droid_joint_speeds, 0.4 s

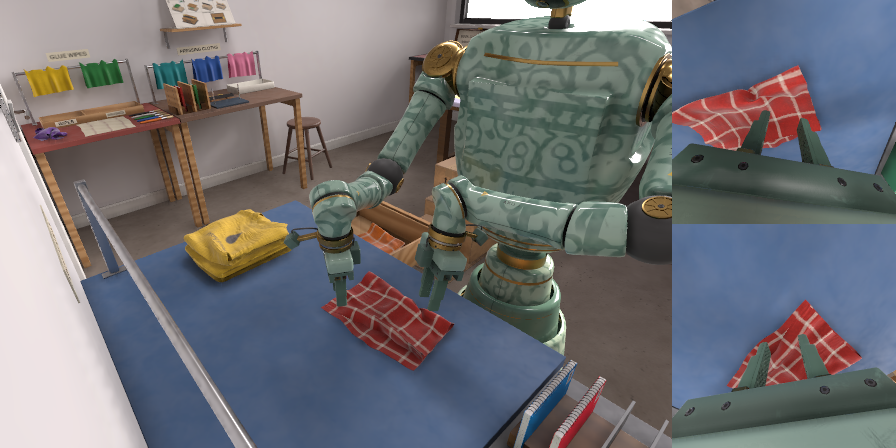R joints 48 3 -26 72 146 141 3, 545 -139 837, -3 0 -100, -55 -83 2, 39. L joints 76 15 -95 101 84 -99 88, 430 2 839, 22 -3 -98, 53 84 9, 38. Torso joints 324. Base. Camera 971 353 1376, -57 -66 -50, -74 67 -4

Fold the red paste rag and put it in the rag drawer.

[0.05, -0.21, 0.05, -0.21, -0.08, -0.11, -0.60, 0.65, -0.06, -0.22, -0.06, -0.05, -0.12, -0.11, 0.89, 0.65, 0.000, 0.000, 0.000, 0.000]
